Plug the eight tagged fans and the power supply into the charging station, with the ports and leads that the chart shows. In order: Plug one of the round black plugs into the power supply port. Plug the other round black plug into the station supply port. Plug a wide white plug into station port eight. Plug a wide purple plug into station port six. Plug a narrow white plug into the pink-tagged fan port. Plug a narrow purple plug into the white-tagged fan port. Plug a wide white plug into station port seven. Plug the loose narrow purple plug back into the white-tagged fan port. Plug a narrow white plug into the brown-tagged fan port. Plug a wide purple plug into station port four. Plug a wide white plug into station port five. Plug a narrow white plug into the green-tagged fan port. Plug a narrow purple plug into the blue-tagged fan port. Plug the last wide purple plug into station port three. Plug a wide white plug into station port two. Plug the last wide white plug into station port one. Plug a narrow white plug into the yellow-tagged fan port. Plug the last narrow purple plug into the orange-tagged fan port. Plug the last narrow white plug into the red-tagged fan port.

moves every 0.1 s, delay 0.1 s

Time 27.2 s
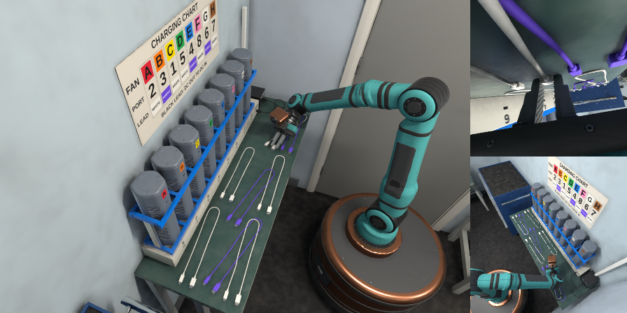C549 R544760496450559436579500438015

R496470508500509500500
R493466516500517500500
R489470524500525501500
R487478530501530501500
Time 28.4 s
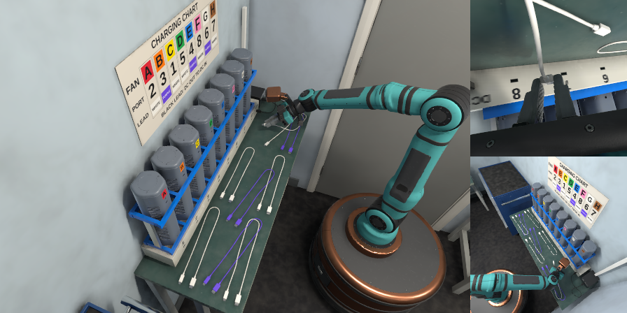C549 R535748524419559500499499400015

R489513528501528500500
R485512524501522500500
R482509518501515500500
R484505512501508500500
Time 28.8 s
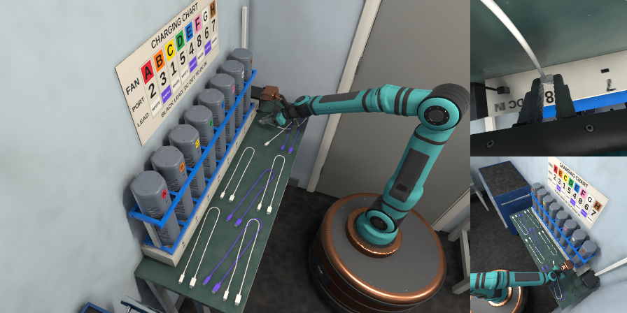C549 R531753534423559525468499405015

R490501506
R496499502501501500500
hold
hold
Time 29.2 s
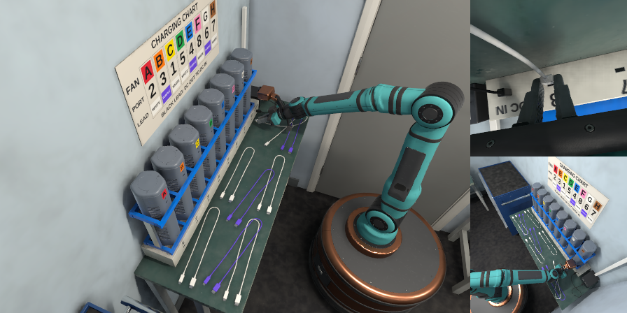C549 R527754537425559530463500407015

hold
R499499500
R498498501
R496498501
R495498501
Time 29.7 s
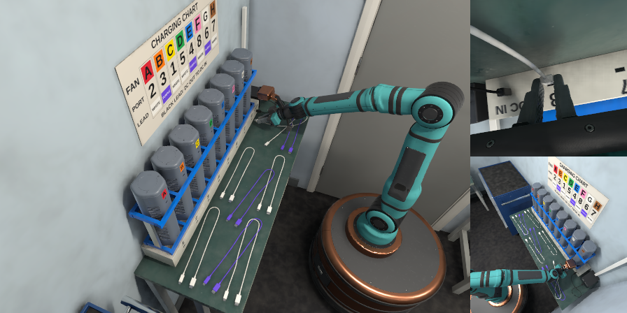C549 R527754537425559530463500407015

R494499501
R494499502
R494499502
R494499502
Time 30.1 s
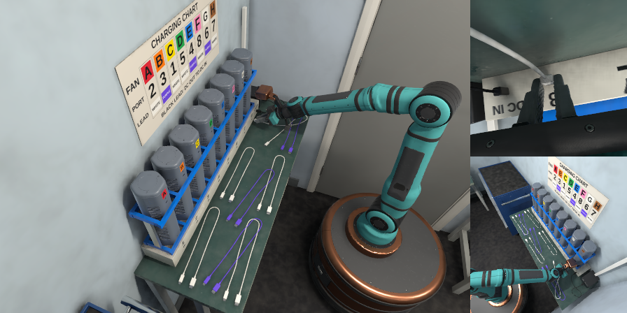C549 R525753537425559530463500407015

R494499502
R494498502
R494499502
R493499502
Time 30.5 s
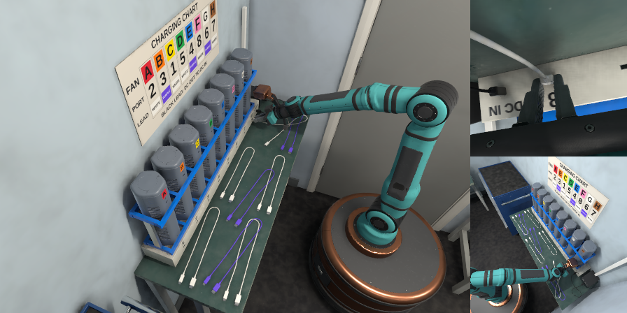C549 R523753538425559530463500407015

R492499503500500500500
R491499503
R492499503
R500499499
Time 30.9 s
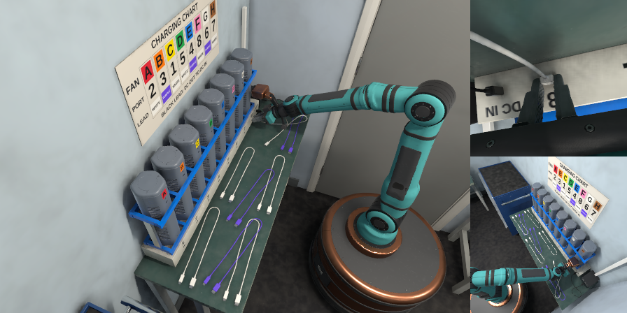C549 R521753539425559529463500407015

hold
hold
hold
hold
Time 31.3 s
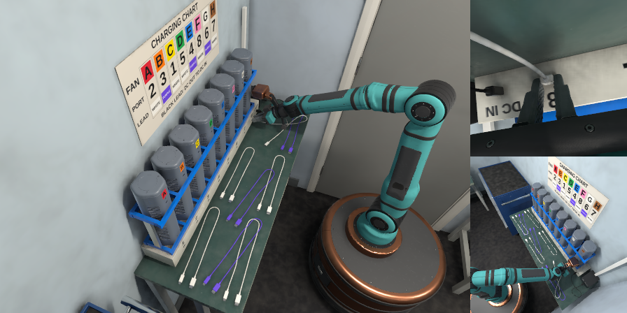C549 R521753539425559530463500407015

hold
R501499499
R502499499
hold
hold
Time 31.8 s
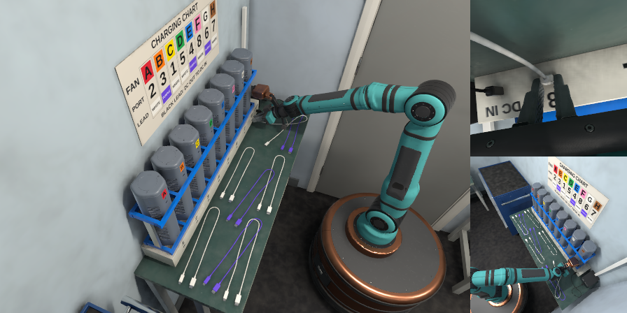C549 R521753539425559530463500407015

hold
R502499498500500499519
hold
hold
